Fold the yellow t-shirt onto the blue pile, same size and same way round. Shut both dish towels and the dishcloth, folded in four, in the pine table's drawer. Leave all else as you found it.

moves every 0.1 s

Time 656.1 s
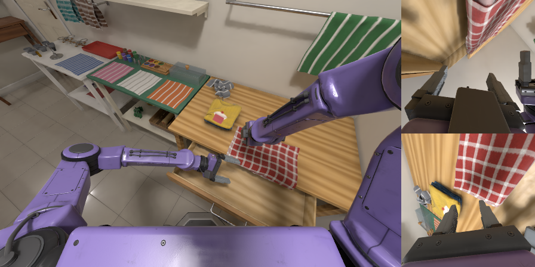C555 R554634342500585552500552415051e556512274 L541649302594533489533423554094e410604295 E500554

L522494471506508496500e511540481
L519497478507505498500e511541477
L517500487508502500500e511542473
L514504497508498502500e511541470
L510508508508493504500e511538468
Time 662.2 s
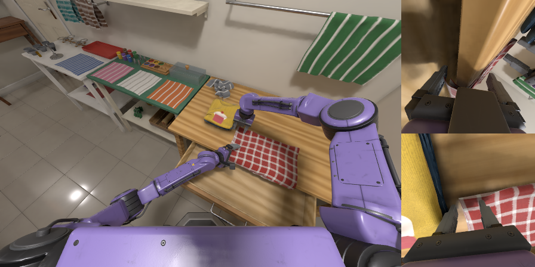C555 R559662371503600505589500455051e590565304 L550672337575551542526419552094e438638269 E500554

hold
R500500500
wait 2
L498499497
L496499493
L494497488
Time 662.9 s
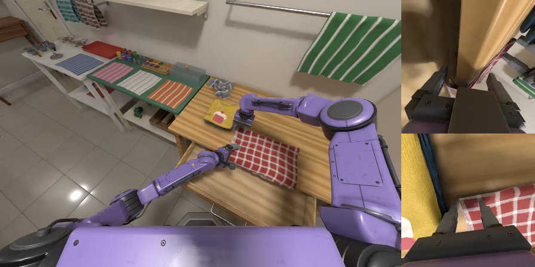C555 R559662371503600505589500455051e590565304 L550671337575551542526419552094e438638269 E500554

L492496484
L492493483
L492491483500500500496
L492489484
L492487485500500500492
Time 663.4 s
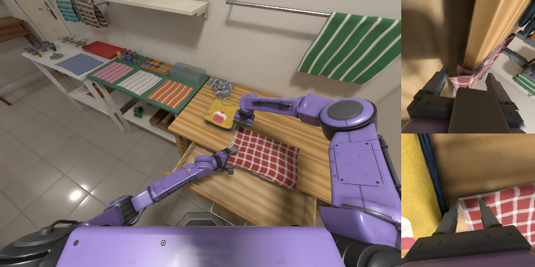C555 R559662371503600505589500455051e590565304 L546668330575551542526419552082e433640264 E500554

L494485486
L495483488500500500483
L495482490
L495481491500500500477
L496484492
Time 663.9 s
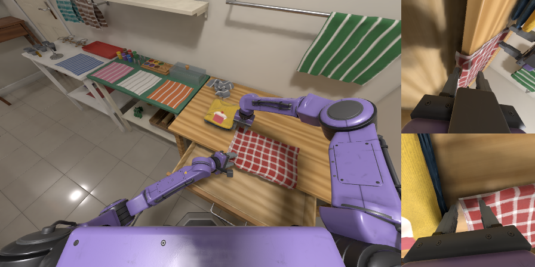C555 R559662371503600505589500455051e590565304 L544661325575551542526419552042e430641261 E500554

L497489493
L498494495
hold
hold
hold
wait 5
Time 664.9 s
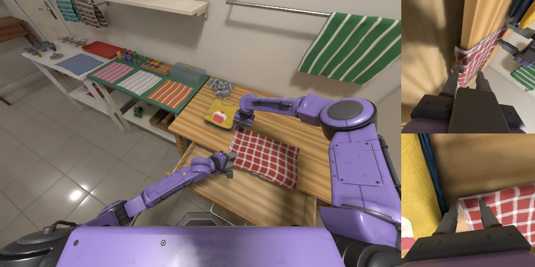C555 R559662371503600505589500455051e590565304 L543659324575551542526419552042e429641260 E500554

R501493499500500500503e505497497 L496499495500500500507
R502486499500500500506e507494496 L492498491500500500515
R504480498 L490497488501501502500
R505479497 L491497489502503504500
R506482497501500499500 L494496492504506507500
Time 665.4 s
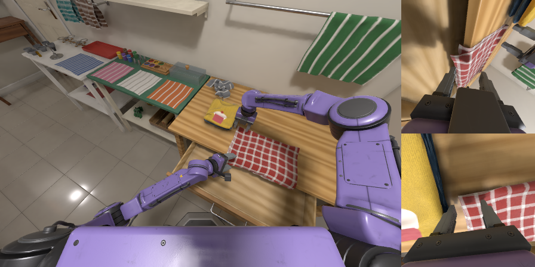C555 R560656371503600506589500455057e593562302 L541658321574552542529419550057e427641258 E500554

R507485497502500499500 L496496496505509511500
R508489497 L498496498507510513500
R508490496502500499503 L499495499507511514503
R507491496502500499500 L500495499507511514500
R508491496502500499503 L500493499507511514500
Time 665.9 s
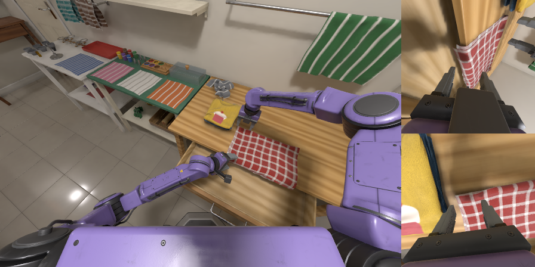C555 R563652369504600509590500455061e596557300 L540656320570562537550422537060e426638266 E500554

R508492496502500499500 L500493498507511514500
R508493496502500499500 L500492498507511514500
R508494496502500499500 L501492499507512514500
R508494496502500499500 L502492498507512514503e511491519
R508495495502500499500 L502491498507511514500
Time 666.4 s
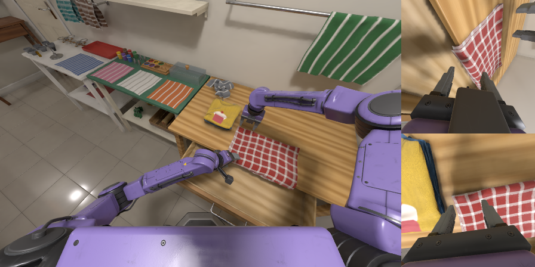C555 R567649368505599512590500455061e599554297 L540653319562571533569430520063e428634274 E500554

R509496495502500499503 L503491497507511514500
R509496495502500499500 L503490498507511514500
R509497495502500499500 L504489497507511514500
R510497495502500498500 L505488498507511514500
R510498495 L506488497507511514503
